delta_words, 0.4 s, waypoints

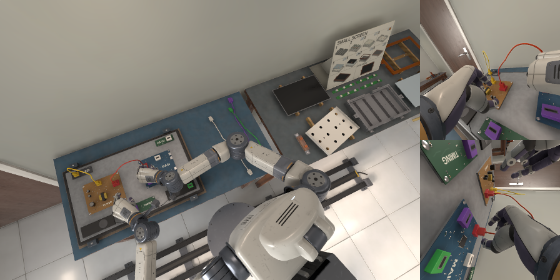R -266 1076 262, -30 67 68, -94 -7 -34, 22, tips 15 21 124, 15 74 125, 6 44 72, -10 41 63, -22 40 57. L -332 1032 121, -29 83 48, 82 47 -32, 23, tips 15 -21 124, 15 -73 126, 6 -44 74, -10 -40 66, -22 -39 59. Base. Camera 1166, 4 93 36, 100 -4 0

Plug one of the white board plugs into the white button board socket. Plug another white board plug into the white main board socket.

R right 73 up 19 near 2 tipnear 10 ccw 3 tipright 9 open 1t500500500i500500500m500500502r500500503l501500502 L right 32 down 5 away 35 tipnear 11 cw 25 tipleft 15t501500500i500500500m500500500r500500500l501499500
